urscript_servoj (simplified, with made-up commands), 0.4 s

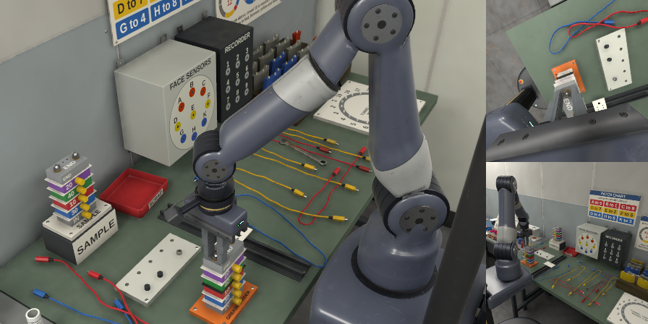R joints -34 23 109 0 47 129, 347 193 166, 1 0 -100, 100 -8 1, 20. Torso joints 516. Base. Camera -93 826 943, 42 -69 -59, -85 -52 1
servoj([-0.5941, 0.4019, 1.9055, -0.0077, 0.8260, 2.2507])
rq_move(209)
set_torso([0.516])
set_base([0.000, 0.000, 0.0000])

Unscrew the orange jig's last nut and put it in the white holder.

servoj([-0.5945, 0.4013, 1.9052, -0.0089, 0.8276, 2.3499])
rq_move(255)
set_base([0.000, 0.000, 0.0002])
